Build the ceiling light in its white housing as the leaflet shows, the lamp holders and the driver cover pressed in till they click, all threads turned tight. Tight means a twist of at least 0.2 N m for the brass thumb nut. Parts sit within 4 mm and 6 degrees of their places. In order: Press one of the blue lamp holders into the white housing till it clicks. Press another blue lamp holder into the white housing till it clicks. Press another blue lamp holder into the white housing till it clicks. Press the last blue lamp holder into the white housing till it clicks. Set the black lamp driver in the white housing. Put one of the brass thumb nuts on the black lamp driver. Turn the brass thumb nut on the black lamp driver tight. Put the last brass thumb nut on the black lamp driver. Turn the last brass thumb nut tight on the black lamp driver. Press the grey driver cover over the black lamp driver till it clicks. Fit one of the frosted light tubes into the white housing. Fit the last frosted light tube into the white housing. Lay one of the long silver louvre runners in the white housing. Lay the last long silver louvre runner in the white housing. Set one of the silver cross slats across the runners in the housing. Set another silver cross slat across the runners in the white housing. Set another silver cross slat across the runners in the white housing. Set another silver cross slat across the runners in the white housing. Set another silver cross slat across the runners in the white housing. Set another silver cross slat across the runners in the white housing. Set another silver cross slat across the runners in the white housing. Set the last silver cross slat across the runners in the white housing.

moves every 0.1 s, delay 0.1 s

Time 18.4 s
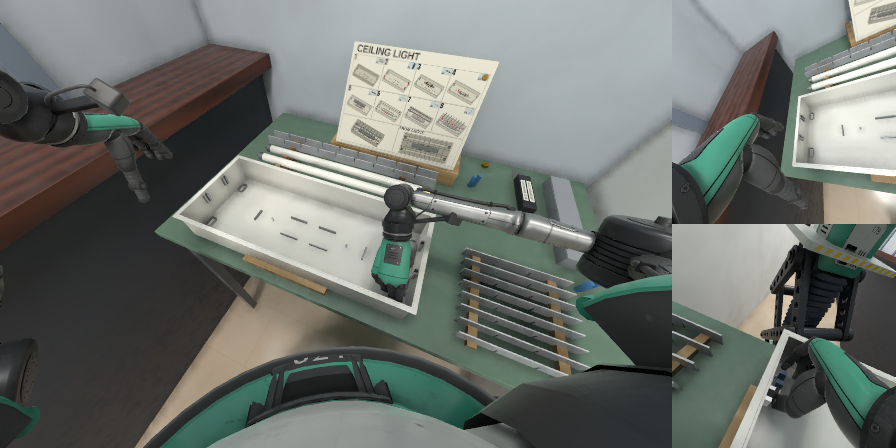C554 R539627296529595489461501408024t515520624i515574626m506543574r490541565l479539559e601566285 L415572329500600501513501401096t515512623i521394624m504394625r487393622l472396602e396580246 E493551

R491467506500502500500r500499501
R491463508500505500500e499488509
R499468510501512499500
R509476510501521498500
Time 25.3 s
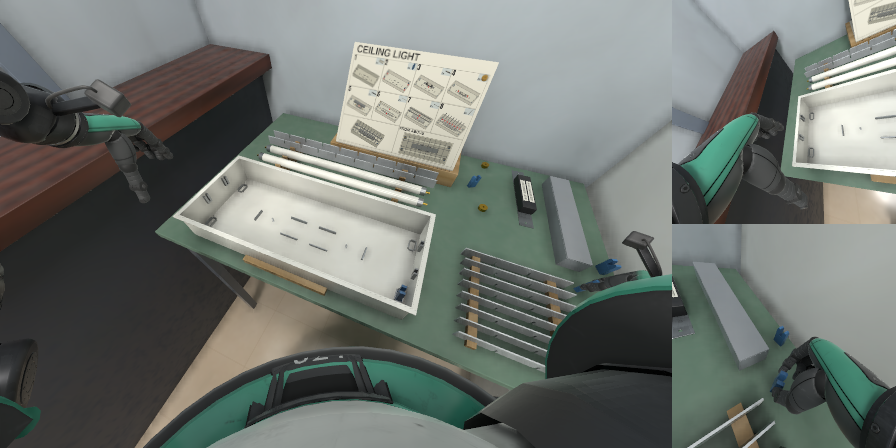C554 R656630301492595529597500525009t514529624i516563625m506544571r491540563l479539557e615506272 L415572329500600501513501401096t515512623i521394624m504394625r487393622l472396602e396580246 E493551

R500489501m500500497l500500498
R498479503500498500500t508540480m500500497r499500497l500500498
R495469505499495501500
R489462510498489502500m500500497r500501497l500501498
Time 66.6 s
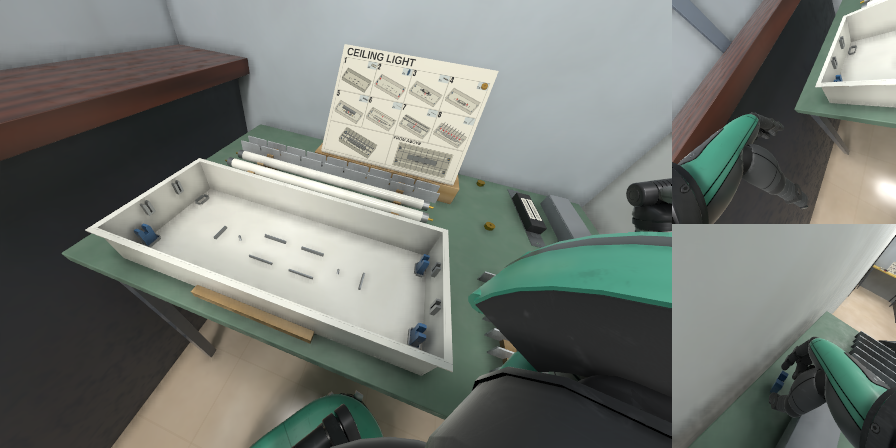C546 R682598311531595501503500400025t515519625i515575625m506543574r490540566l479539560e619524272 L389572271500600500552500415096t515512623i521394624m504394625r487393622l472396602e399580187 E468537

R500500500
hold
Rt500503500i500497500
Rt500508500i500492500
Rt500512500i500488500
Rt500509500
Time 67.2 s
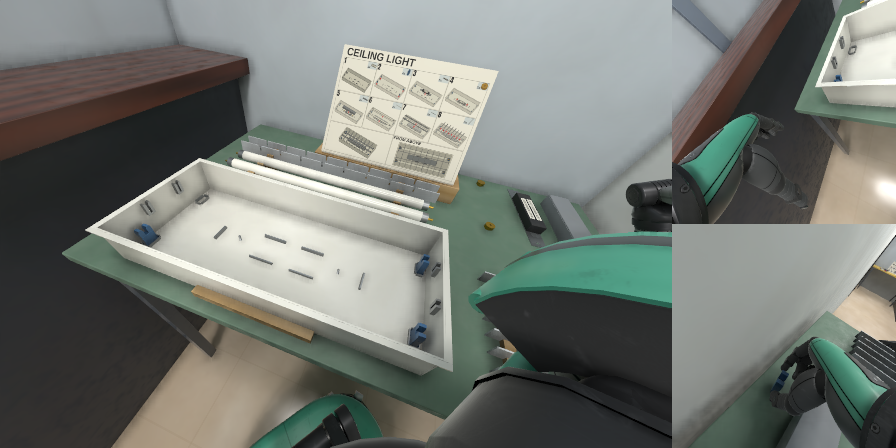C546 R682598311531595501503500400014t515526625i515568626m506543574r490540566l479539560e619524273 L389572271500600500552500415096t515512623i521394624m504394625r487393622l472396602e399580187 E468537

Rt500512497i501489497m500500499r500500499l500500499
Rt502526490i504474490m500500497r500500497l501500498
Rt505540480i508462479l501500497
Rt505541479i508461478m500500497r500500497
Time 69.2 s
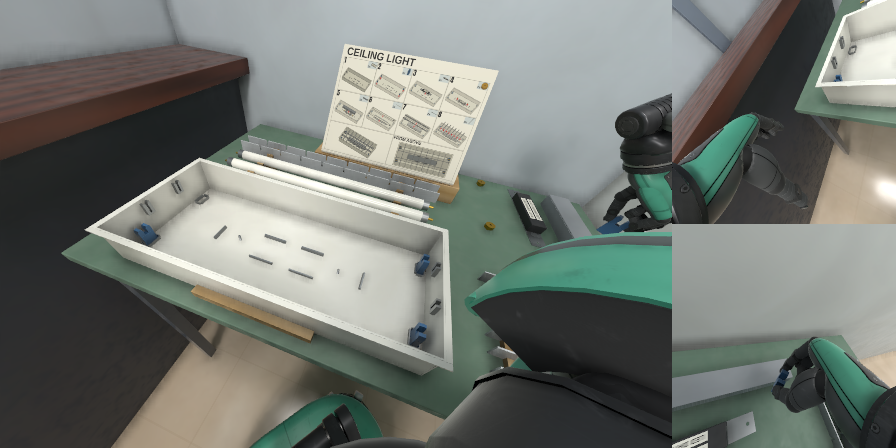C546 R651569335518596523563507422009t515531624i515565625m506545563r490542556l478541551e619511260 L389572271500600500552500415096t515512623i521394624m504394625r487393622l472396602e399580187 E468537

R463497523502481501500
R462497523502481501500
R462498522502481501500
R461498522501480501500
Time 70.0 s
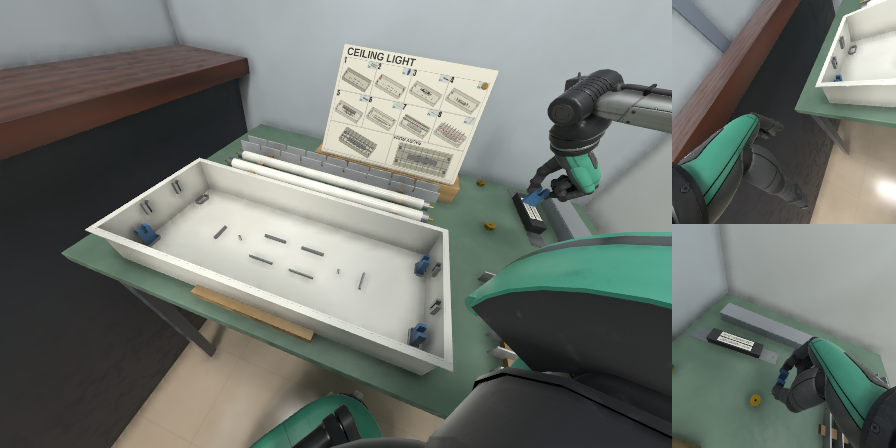C546 R617567353500594533594511469009t515531624i515565625m506545563r489543555l478541551e619513265 L389572271500600500552500415096t515512623i521394624m504394625r487393622l472396602e399580187 E468537

R455498521502481500500e500510516
R454499520502481501500
R452499519501481501500
R451499517501481501500
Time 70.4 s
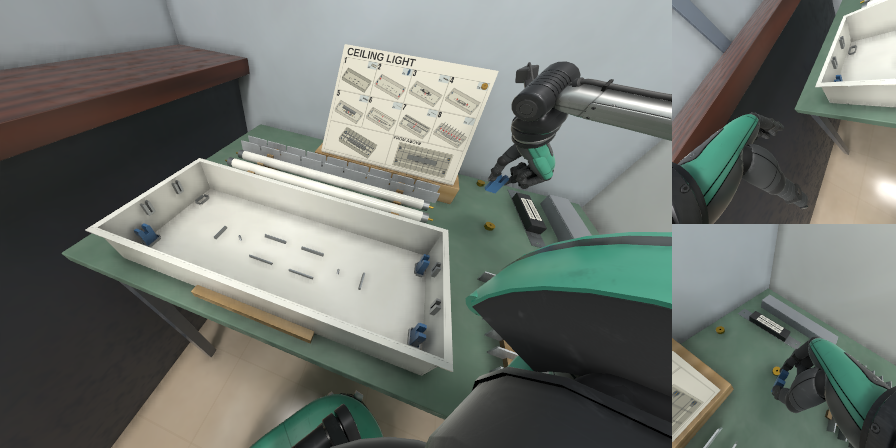C546 R597566362490594533599512496009t515531624i515565625m506545563r489543555l478541551e618517273 L389572271500600500552500415096t515512623i521394624m504394625r487393622l472396602e399580187 E468537

R449499516501481500500
R448499516502481500500
R447500516501481501500
R447500515501482501500
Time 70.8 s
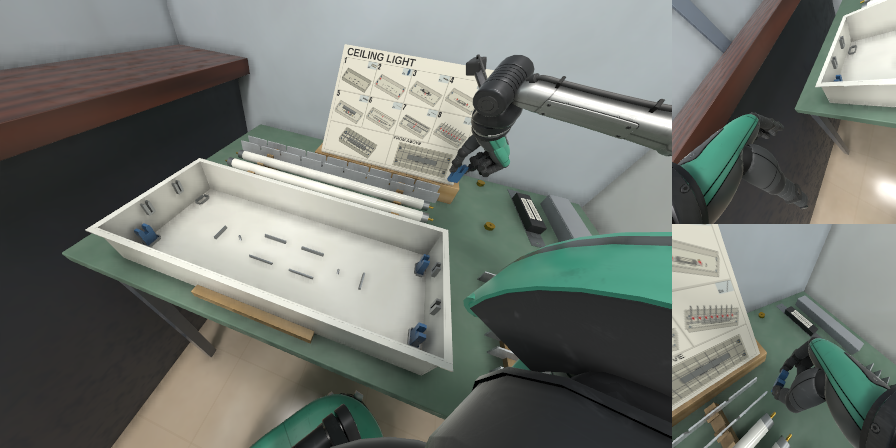C546 R575566368481593531597512523009t515531624i515565625m506545563r489543555l478541551e615523283 L389572271500600500552500415096t515512623i521394624m504394625r487393622l472396602e399580187 E468537

R447500513501483501500
R446500511501484500500
R446500509501484500500
R445500509501485500500
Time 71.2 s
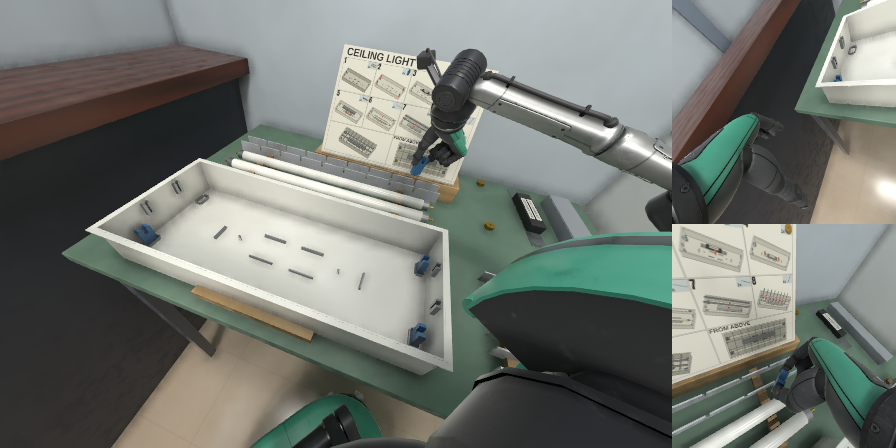C546 R552566372475593526588511545009t515531624i515565625m506545563r489543555l478541551e608533297 L389572271500600500552500415096t515512623i521394624m504394625r487393622l472396602e399580187 E468537

R445500508501485500500
R445500507501485500500e470522529
R445500506501486500500e468518527
R445500504501487499500
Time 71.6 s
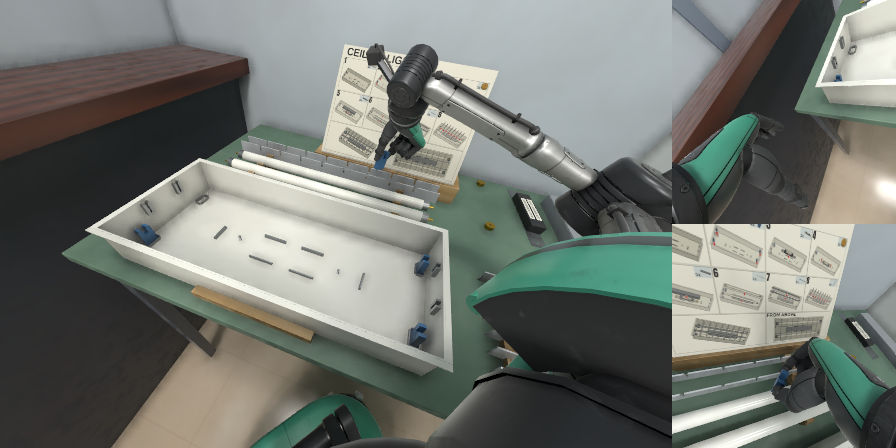C546 R529566375470593521577510563009t515531624i515565625m506545563r489543555l478541551e595543309 L389572271500600500552500415096t515512623i521394624m504394625r487393622l472396602e399580187 E468537

R445502502501487499500
R444501501501487499500
R444501500501488499500
R445501499501489499500
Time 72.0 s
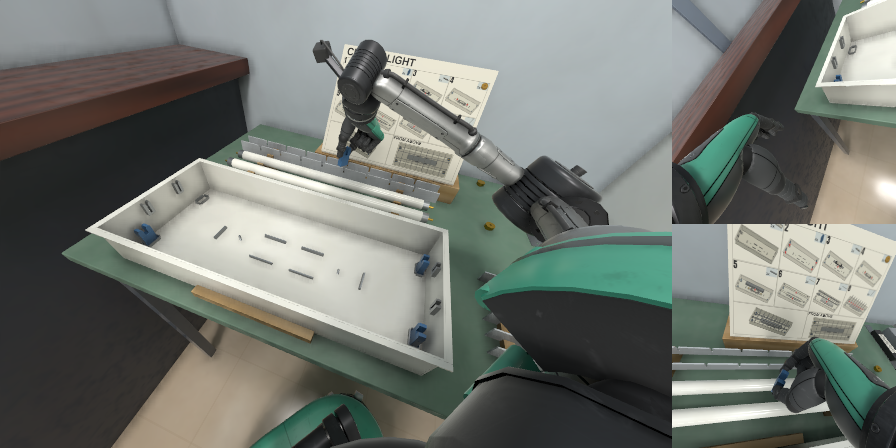C546 R506566376469594516564508576009t515531624i515565625m506545563r489543555l478541551e579549318 L389572271500600500552500415096t515512623i521394624m504394625r487393622l472396602e399580187 E468537

R445501498500489499500e460503514
R445501497501489499500
R445501495501489499500
R445503493501490499500
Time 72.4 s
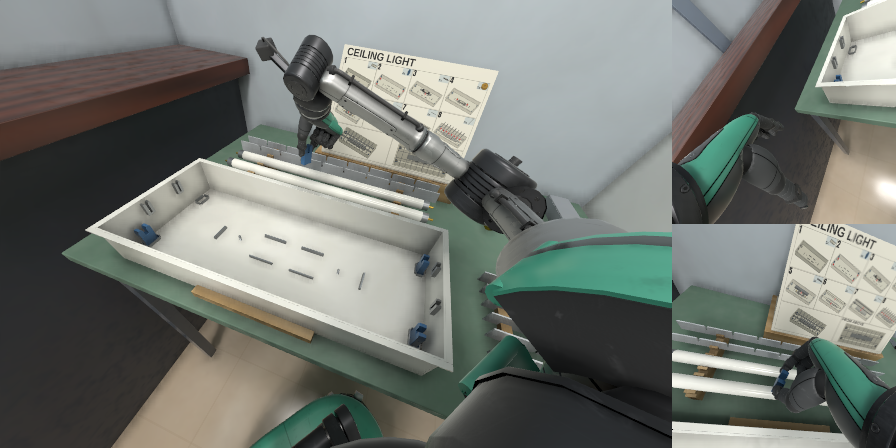C546 R483567374469594511552507585009t515531624i515565625m506545563r489543555l478541551e561550323 L389572271500600500552500415096t515512623i521394624m504394625r487393622l472396602e399580187 E468537

R445502493501490499500
R445502492502490499500e459496502
R445503492502490499500
R446503490502490500500
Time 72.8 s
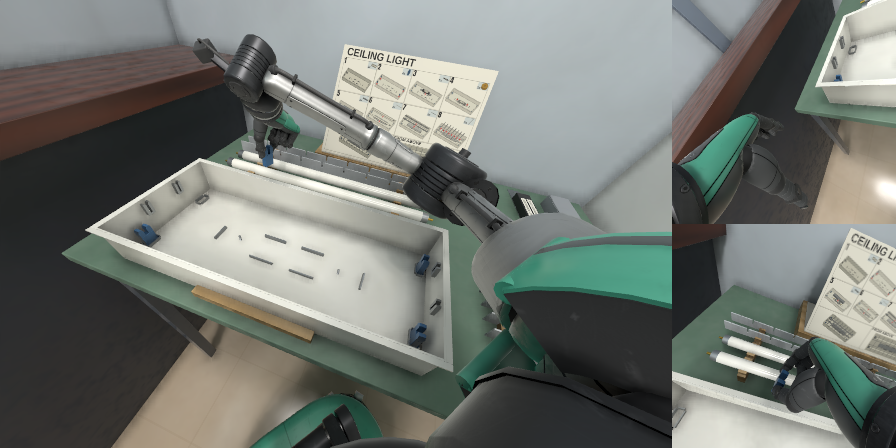C546 R459568371470595508539504592009t515531624i515565625m506545563r489543555l478541551e543549324 L389572271500600500552500415096t515512623i521394624m504394625r487393622l472396602e399580187 E468537

R446503489502490500500
R446504488502491500500
R447505488502491500500e460493490
R452509488502492500500
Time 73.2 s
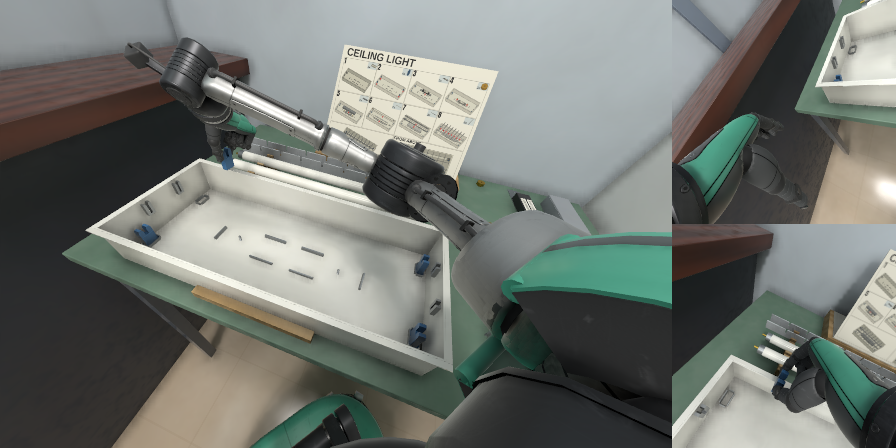C546 R437570366470595506526502597009t515531624i515565625m506545563r489543555l478541551e525548321 L389572271500600500552500415096t515512623i521394624m504394625r487393622l472396602e399580187 E468537

R459515490502493500500
R471524495501495500500
R482530499501497501500
R491532502
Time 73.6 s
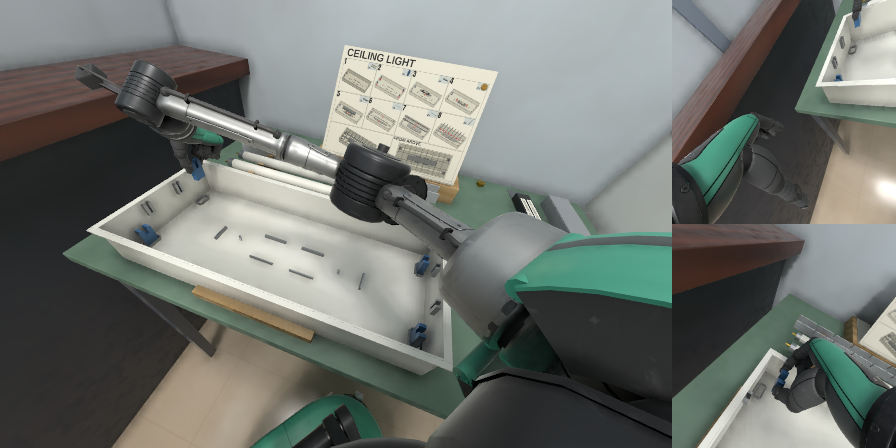C546 R423579363470595505518500598009t515531624i515565625m506545563r489543555l478541551e515549316 L389572271500600500552500415096t515512623i521394624m504394625r487393622l472396602e399581187 E468537

R496531503
R498523503
R499515501
R499506500
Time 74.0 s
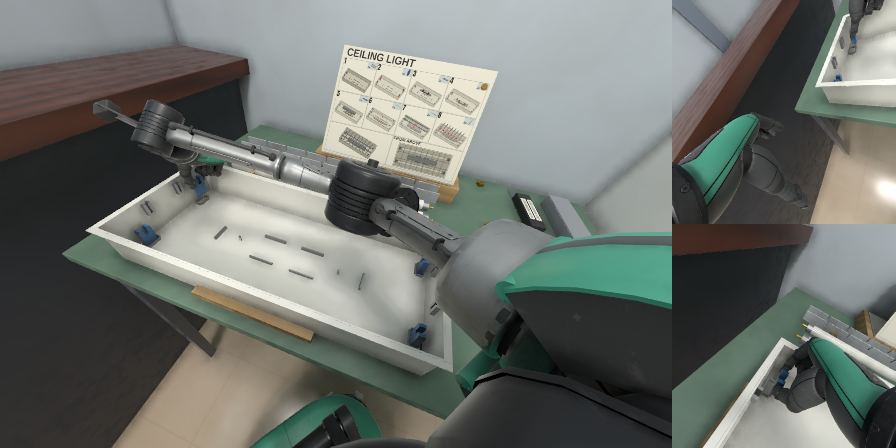C546 R421589364470595506518500598009t515531624i515565625m506545563r489543555l478541551e514553314 L389572271500600500552500415096t515512623i521394624m504394625r487393622l472396602e399581187 E468537

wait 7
R500500499
hold
hold
hold
R500500500
R498502500500501500500
R497504501500503500500
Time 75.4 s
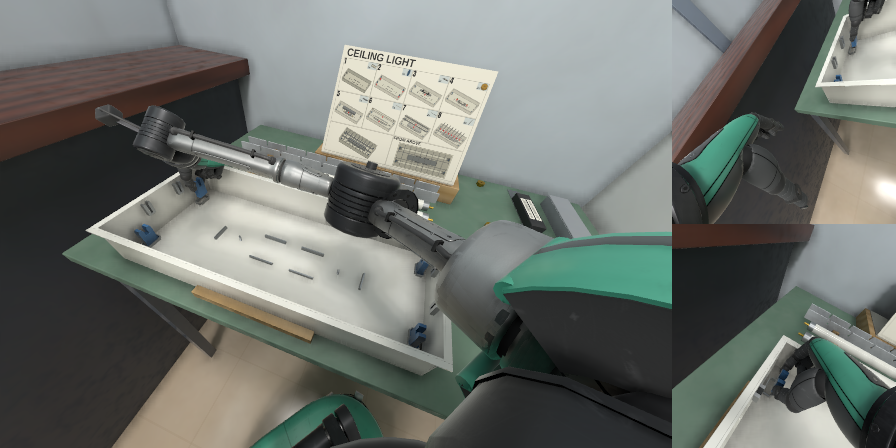C546 R421590364469595506518500598009t515531624i515565625m506545563r489543555l478541551e514554314 L389572271500600500552500415096t515512623i521394624m504394625r487393622l472396602e399581187 E468537

R496506501501504500500
R497507501
R497508500500502501500
R499508500
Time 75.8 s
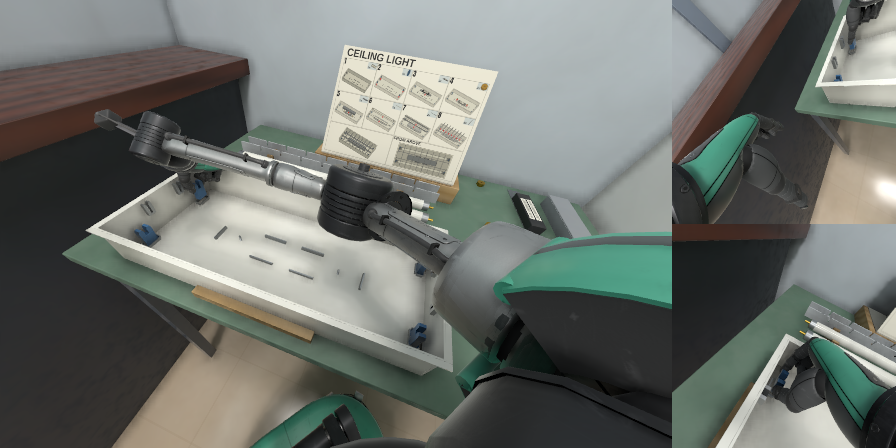C546 R420593364470595507522499598009t515531624i515565625m506545563r489543555l478541551e511554312 L389572271500600500552500415096t515512623i521394624m504394625r487393622l472396602e399581187 E468537

R500507500t505534484i507463481
R500504500
R500502500
R500501499
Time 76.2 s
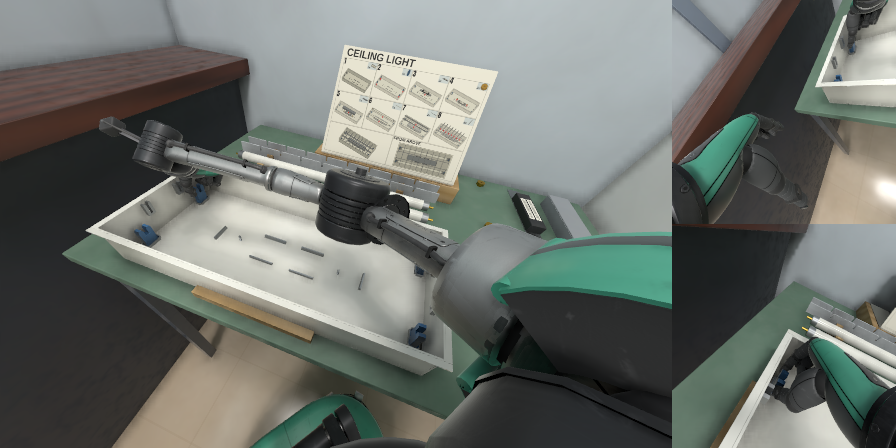C546 R419596365469595508523500597009t515531624i516565625m506545563r489543555l478541551e511555311 L389572271500600500552500415096t515512623i521394624m504394625r487393622l472396602e399580187 E468537

hold
Rt505535483i507462480
hold
hold
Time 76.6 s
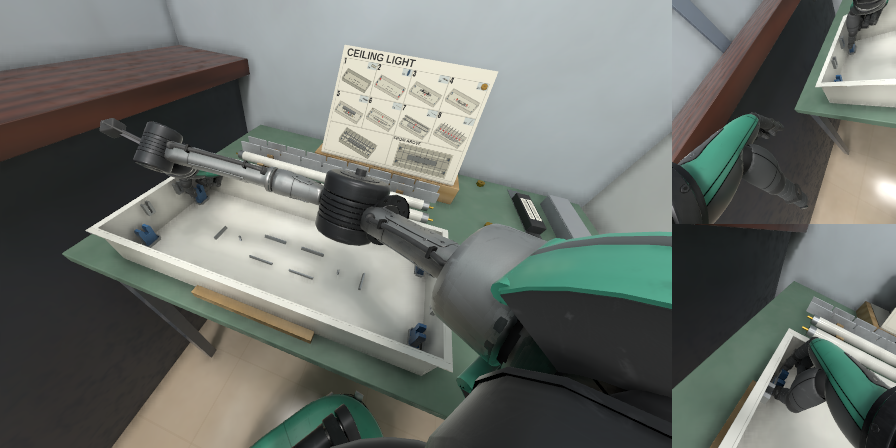C546 R419596364469595508523500597009t515531624i515565625m506545563r489543555l478541551e511555311 L389572271500600500552500415096t515512623i521394624m504394625r487393622l472396602e399581187 E468537

R500501500e500497501
R500502500
R500504500
R500507499
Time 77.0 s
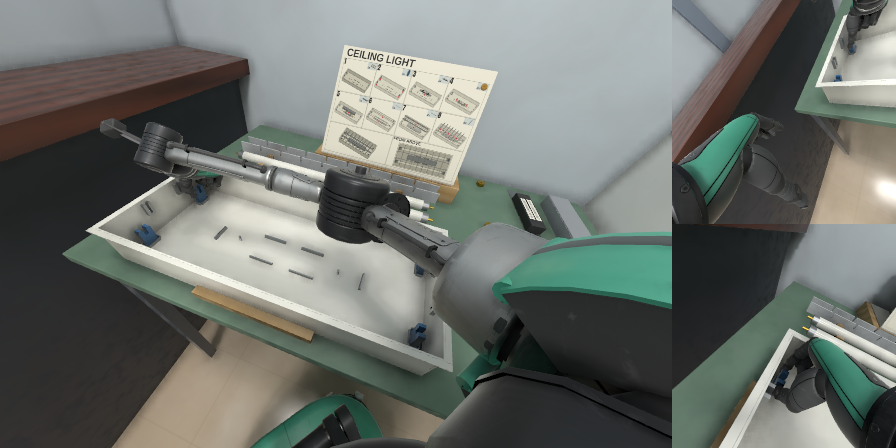C546 R419596365469595508523500597009t515531624i515565625m506545563r489543555l478541551e511555312 L389572271500600500552500415096t515512623i521394624m504394625r487393622l472396602e399581187 E468537

R500509499
R500511499t505537482i508461479
R500512500
R500513500t505538481i508460478
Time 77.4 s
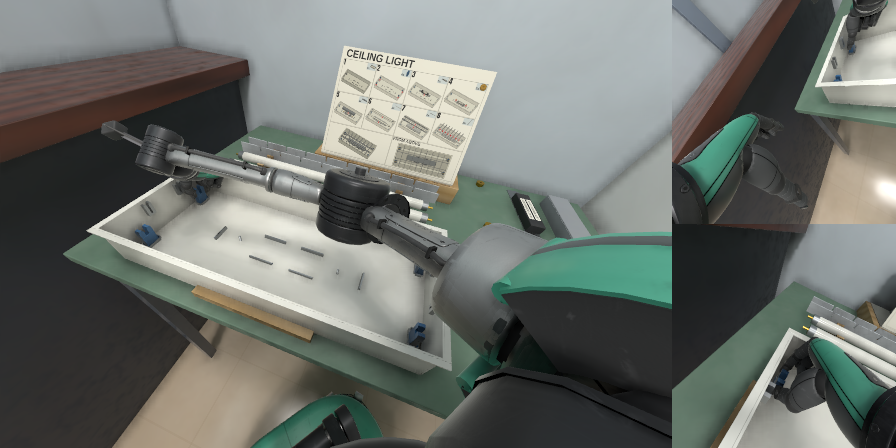C546 R419597365468594509523499597009t516531624i515565625m506545563r489543555l478541551e511555312 L389572271500600500552501415096t515512623i521394624m504394625r487393622l472396602e399581188 E468537

Rt505539480i509459477
Rt504540479i508459478
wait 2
R500510500
R500508500
R500504500
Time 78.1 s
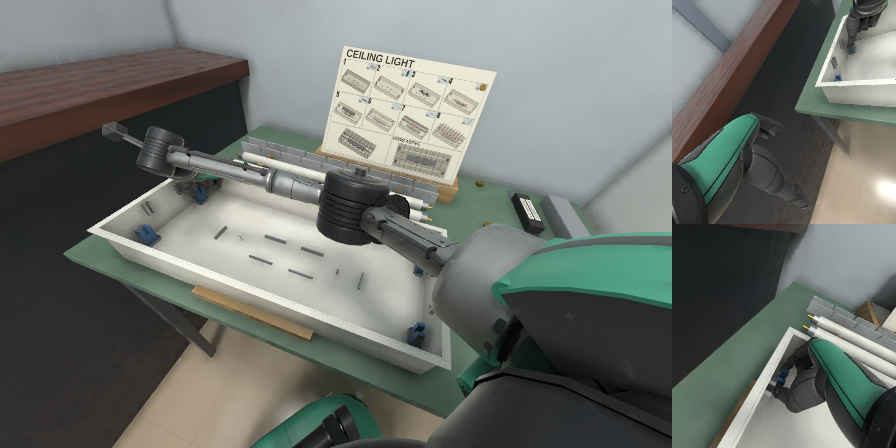C546 R419597365468594509523499597008t516532623i515566625m506545563r489543555l478541551e511555312 L389572271500600500552500415096t515512623i521394624m504394625r487393622l472396602e399581188 E468537

R500500500
R500498500
R500497500
R500497500
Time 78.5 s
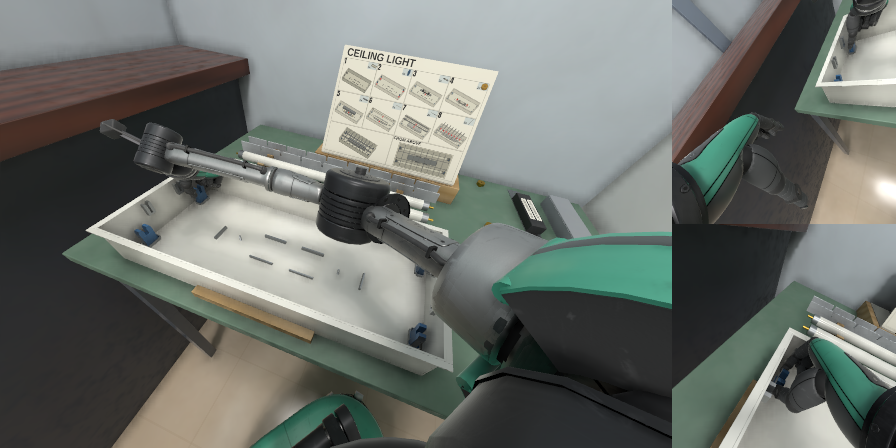C546 R419596364469595508523500597009t515532623i515566625m506545563r489543555l478541551e511555311 L389572271500600500552500415096t515512623i521394624m504394625r487393622l472396602e399580187 E468537

hold
R500497500
hold
Rt504531487i506467486
R501498500t501511497i502488497
R501499500t500499500i500501500
Ri500502500
Rt500499499i500502500
Ri500502500
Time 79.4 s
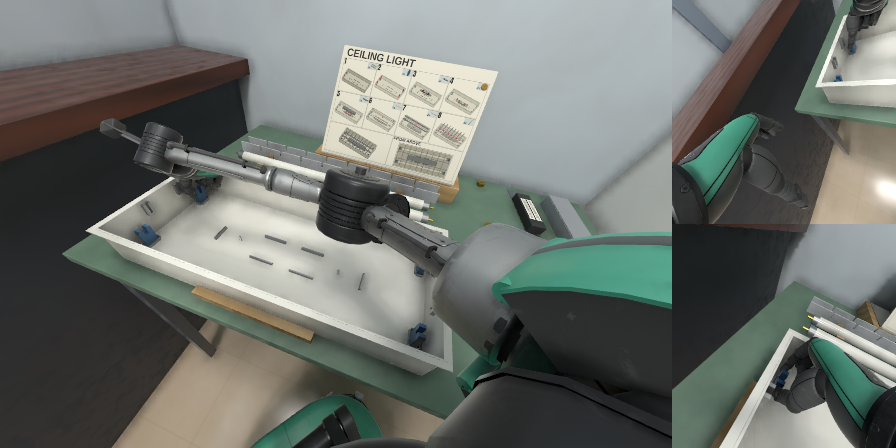C546 R419596364469595508523500597013t515529624i515568625m506545563r489543555l478541551e511555312 L389572271500600500552500415096t515512623i521394624m504394625r487393622l472396602e399581187 E468537

Rt500494500i500505500m500500502r500499501l500499501
Rt500491500i500505500m500499506
Rt500494501i500503500m500498507r500498506l501498505
Ri500499500m500499507r500499504l501499504
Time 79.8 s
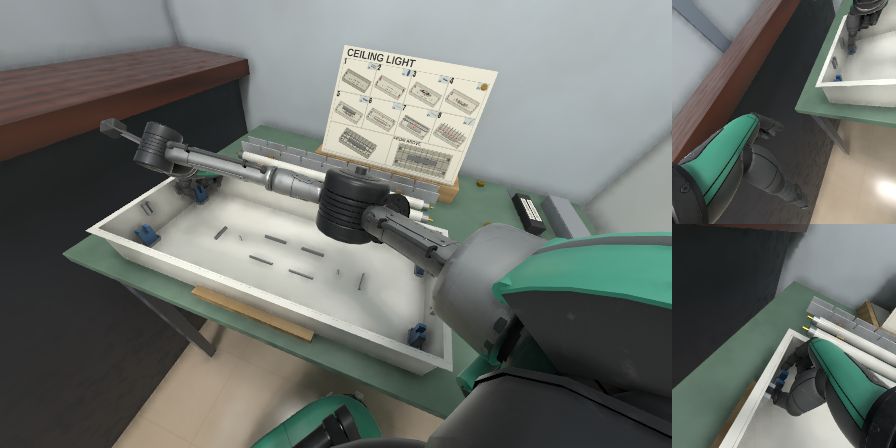C546 R419596365469595508523500597021t515522624i515573625m506544567r490542557l478541552e511555312 L389572271500600500552500415096t515512623i521394624m504394625r487393622l472396602e399581187 E468537

Rm500500506r500499507l501498504
Rl501500504
R501497499r500499505
R503491499r500500502l501500502
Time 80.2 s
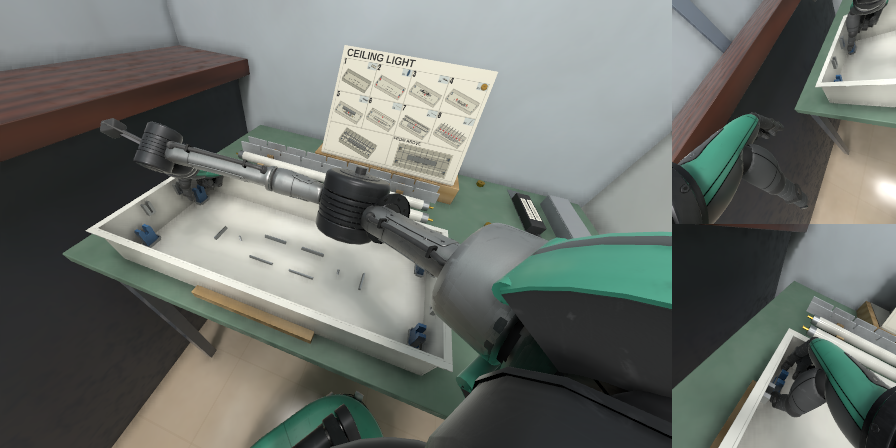C546 R419596364469595508523500597021t515521624i515572625m506543573r490541564l479539558e511555312 L389572271500600500552500415096t515512623i521394624m504394625r487393622l472396602e399581187 E468537

R505482498r500500501l500500501
R508475497
R510467495m500500501
R512464494e512487510
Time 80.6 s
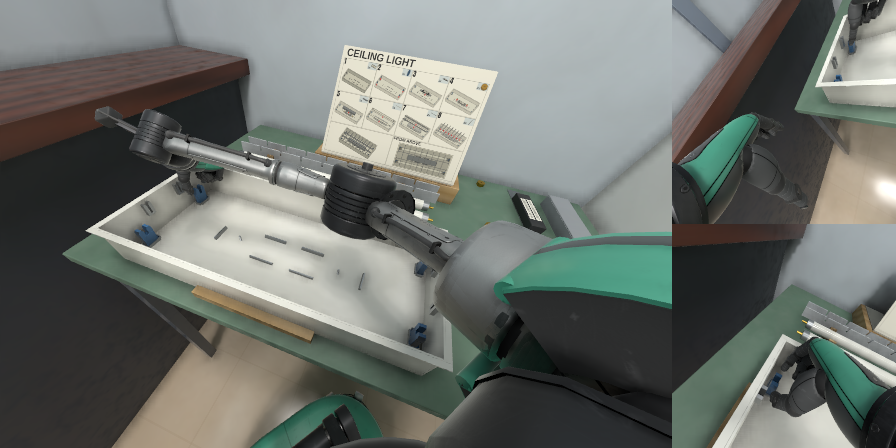C546 R422588363469595508523500597021t515521624i515572625m506544574r490540566l479539559e515553315 L389572271500600500552500415096t515512623i521394624m504394625r487393622l472396602e399581187 E468537

R510468494e509487508
R507478496e505491505
R503489498
hold
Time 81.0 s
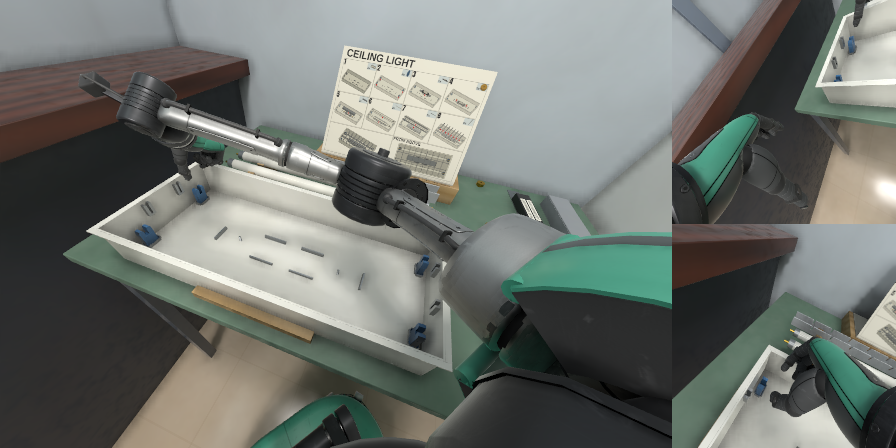C546 R426576362469595508523500597021t515521624i515572625m506543574r490540566l478539559e517549317 L389572271500600500552500415096t515512623i521394624m504394625r487393622l472396602e399581187 E468537

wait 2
R500499499
Rt500497501i501505501m500500504
Rt500487502i501514502m499504522
Rt500475501i503525501m498527543
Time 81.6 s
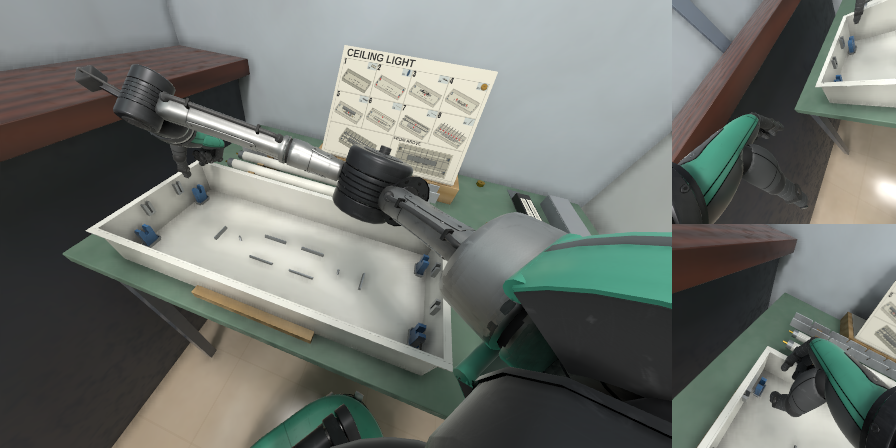C546 R426576361469595508523500597025t515519625i515575626m506543577r490540566l478539559e517549317 L389572271500600500552500415096t515512623i521394624m504394625r487393622l472396602e399581187 E468537

Rt500472498i507527498m499552544
Rt500480496i506518496m501552526
Ri505508498m502537507
Rt500496499m501517500
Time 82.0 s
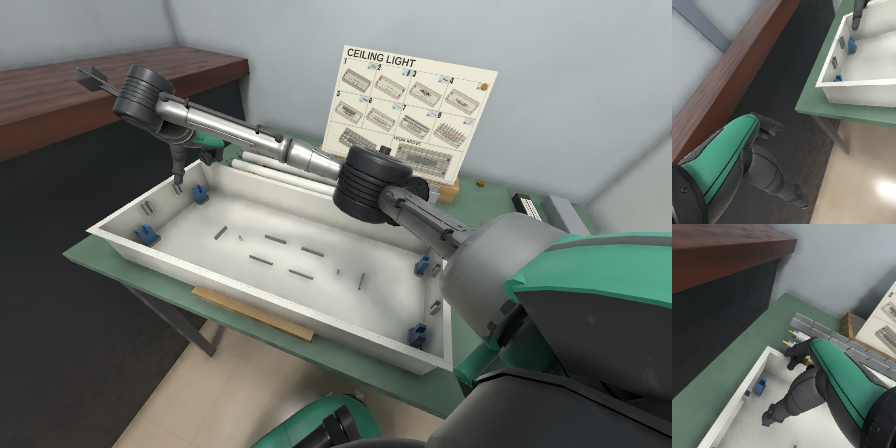C546 R426576361469595508523500597093t515490624i522603625m505595626r490540566l478539559e517549317 L389572271500600500552500415096t515512623i521394624m504394625r487393622l472396602e399581187 E468537

hold
hold
hold
R507499504500501499500t500503501i500497501m500498500
R514498510499503499500t500508502i500492501m500492500
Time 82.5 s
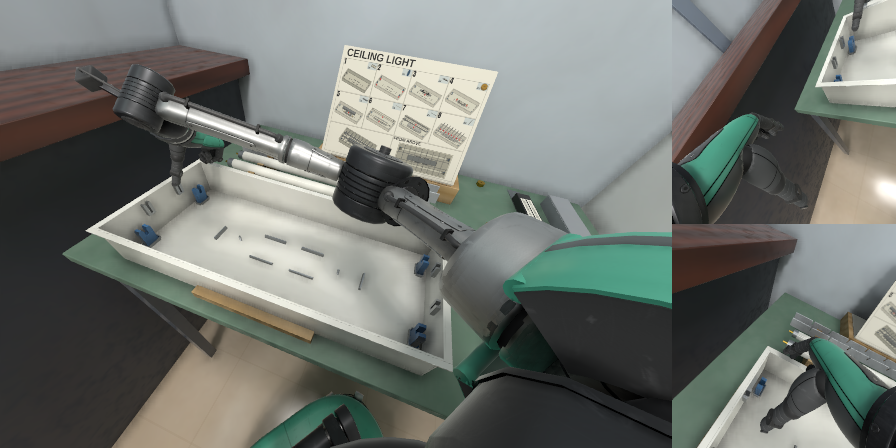C546 R426576361469595508523500597096t515488623i523605624m506606625r490540566l478539559e518549317 L389572271500600500552500415096t515512623i521394624m504394625r487393622l472396602e399581187 E468537

R526496518499505499500t500511501i500488501m500488500
R536495524498506498500t500512501i500489500m500488500
R543494528498508498500t500510500i500490500m500488500
R545494529498509498500t500510500i500491500m500489500e526495510
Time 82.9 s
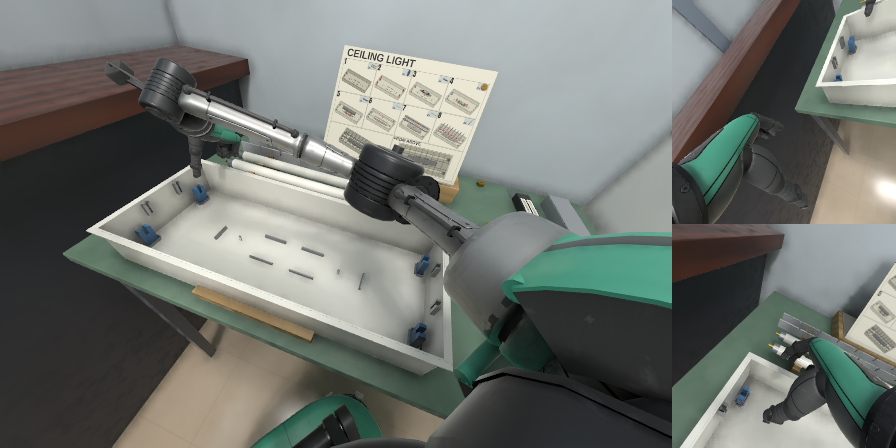C546 R438575370472596508530501595076t515501625i523591626m506592625r490540566l478539559e526549321 L389572271500600500552500415096t515512623i521394624m504394625r487393622l472396602e399581187 E468537

R547495528498509498500t500508500i500497500m500495500
R548495526497508498500t500503500i500497500m500497500
R549495525497508498500t500502500
R550495524498509498500t500503500m500497500
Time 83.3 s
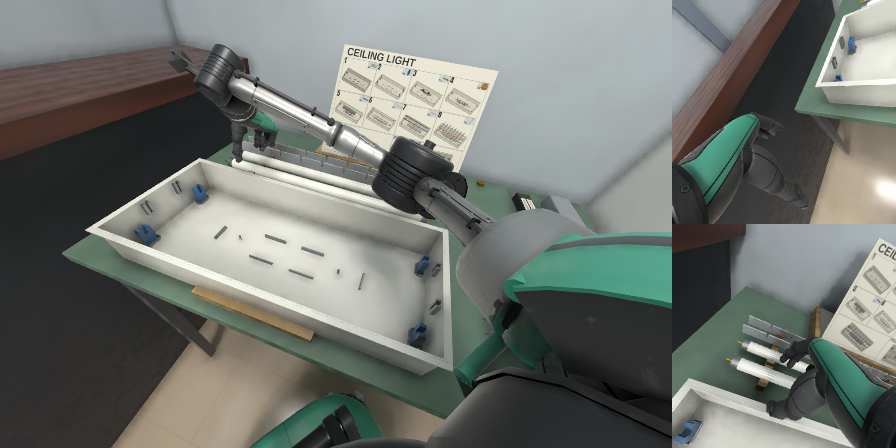C546 R458572381475597508542503591061t515509625i523585626m506585625r490540566l478539559e537547324 L389572271500600500552500415096t515512623i521394624m504394625r487393622l472396602e399580187 E468537

R551496521498509498500t501517498i500492499m500490498r500500498l500500498e529496504
R552497518497509498500t500499500i500501500m500499500r500500501l501500500
R553497517497509499500t500496500i500501500m501503500r500500501
R553498515497509499500
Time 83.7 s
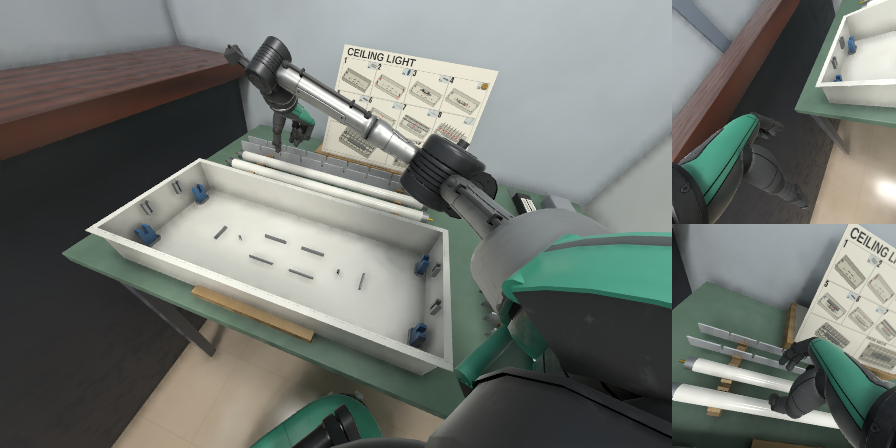C546 R479571390478597507554506584050t515515625i523582626m506580625r490540566l479539559e550547325 L389572271500600500552500415096t515512623i521394624m504394625r487393622l472396602e399580187 E468537

R553498512498510499500m500502500l500500501
R553497509497510499500
R555498506497510499500e531496496
R555498504497511499500e532495494
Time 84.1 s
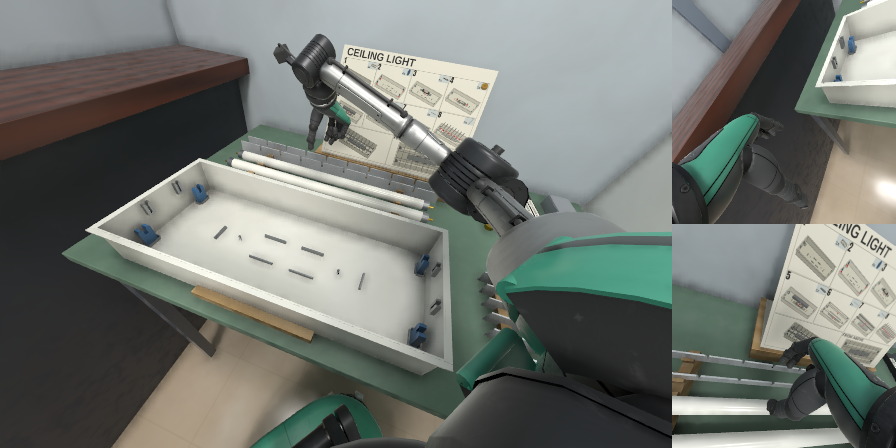C546 R501570395480598506565508576058t515510625i523583626m506583625r490540566l479539560e563546324 L389572271500600500552500415096t515512623i521394624m504394625r487393622l472396602e399580187 E468537

R555500501497511499500e531496493
R555500499496511499500
R555500496496511499500
R555499493496512499500
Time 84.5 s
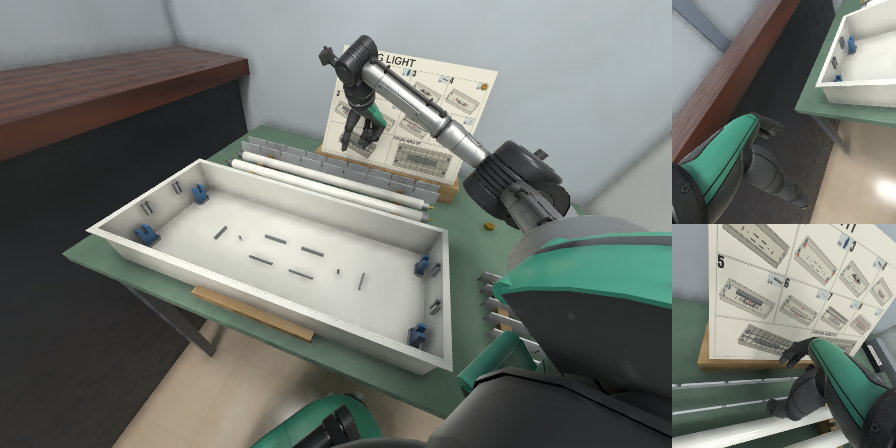C546 R525570395482598505576511564058t515510625i523583626m506583625r490540566l479539560e576545320 L389572271500600500552500415096t515512623i521394624m504394625r487393622l472396602e399581187 E468537

R554500489495512499500
R553500487495513499500
R553501486496513498500
R554501487496513498500
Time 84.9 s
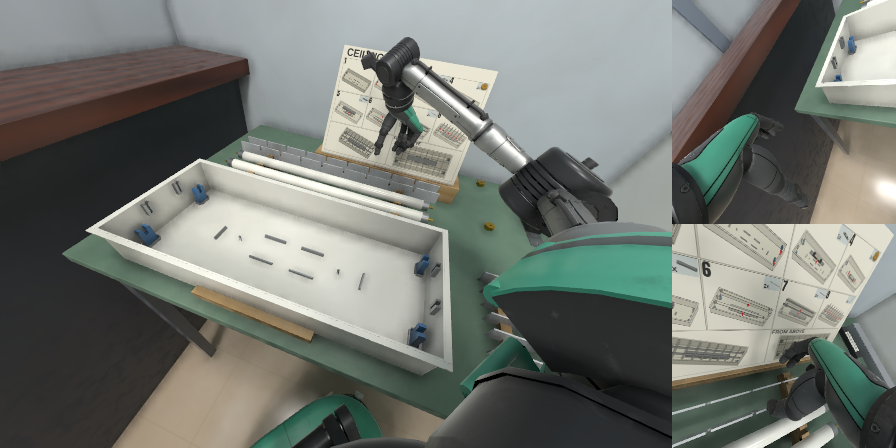C546 R547571391484599502587513548058t515510625i523583626m506583625r490540566l479539560e588544314 L389572271500600500552500415096t515512623i521394624m504394625r487393622l472396602e399581187 E468537

R554500490496513499500
R555501493497513499500
R555501495498512499500
R555501497499512499500
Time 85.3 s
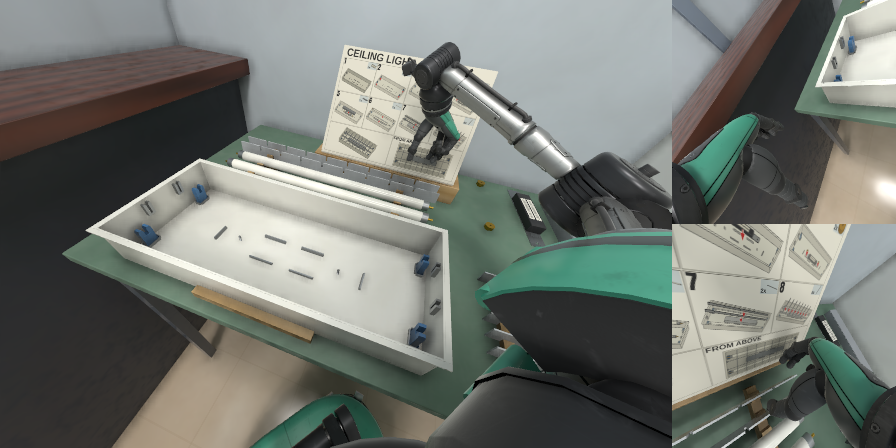C546 R570571387485599501594514531058t515510625i523583626m506583625r490540566l479539560e598540307 L389572271500600500552500415096t515512623i521394624m504394625r487393622l472396602e399581187 E468537

R555501498499512499500
R555501498499512499500
R555501497499512499500
R555501497500512498500
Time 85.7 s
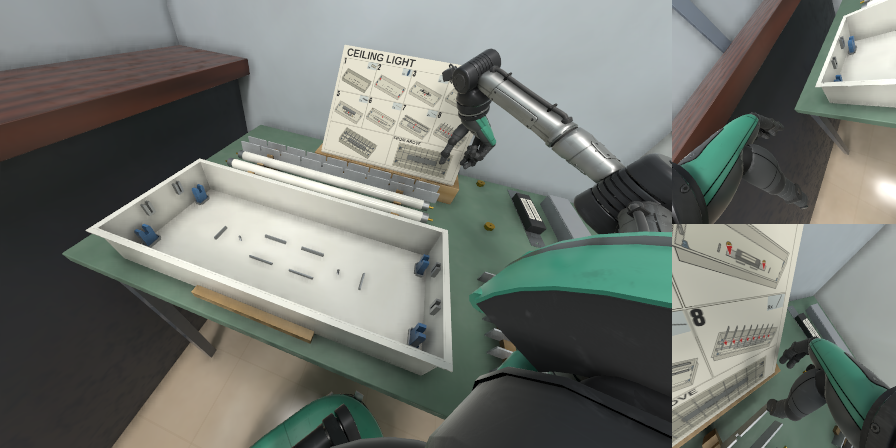C546 R593572386486599501598513514058t515510625i523583626m506583625r490540566l479539560e604537302 L389572271500600500552500415096t515512623i521394624m504394625r487393622l472396602e399581187 E468537

R556502496500511498500
R555503495500510498500
R555503494500510498500
R554503493500509498500
